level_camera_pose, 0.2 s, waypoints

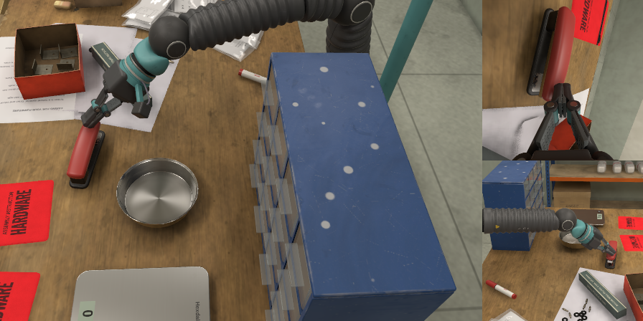R -252 704 644, -69 66 -31, -61 -75 -25, 0. Camera 770, 6 78 62, 100 -7 0
R437676411431566469439425475000

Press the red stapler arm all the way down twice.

R437670411433568471437427473000
